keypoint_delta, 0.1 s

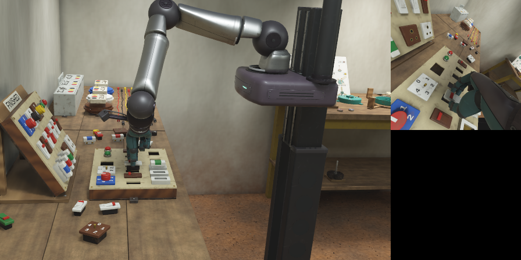R -165 485 1260, 0 100 0, -17 0 99, 19, tips 15 30 124, 24 64 125, 6 65 125, -10 42 56, -22 41 51. Base. Camera 559, 2 28 96, 100 -6 0

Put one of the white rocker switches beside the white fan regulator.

R499502498498501517503500488t502517495i499492497m499493497r500499501l500500500 B500500500
